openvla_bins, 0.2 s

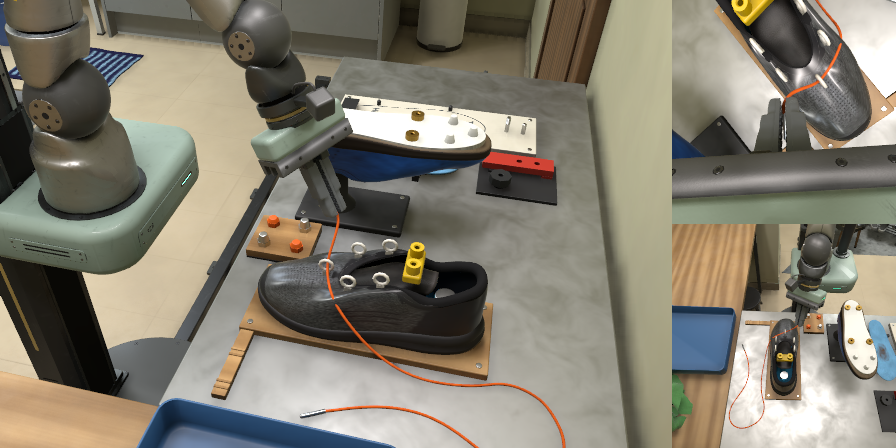R -5 -25 811, 37 83 41, -74 54 -41, 4. Camera 649, 1 -77 -64

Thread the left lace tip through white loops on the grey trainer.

132 117 124 120 87 106 0
